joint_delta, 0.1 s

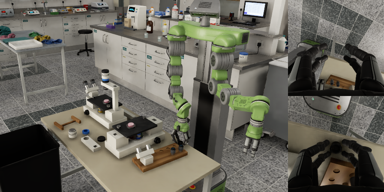R joints -53 3 29 72 133 131 80, 337 150 15, 0 0 -100, -28 96 0, 30, tips 18 -23 146, 18 23 147, -18 23 147, -18 -23 146. L joints 61 -1 80 33 122 146 -100, 312 605 186, 0 0 -100, 94 33 0, 45, tips 19 31 146, 18 -30 147, -18 -31 146, -18 30 147. Torso joints 656. Base. Camera 1471 1190 976, -57 -72 -39, -79 62 2

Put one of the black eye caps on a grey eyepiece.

R500499500502501498501497t500502501i500497500m500497500r500503500 L500500500500500500500499t500500500i500500500m500500500r500500500 B500500500
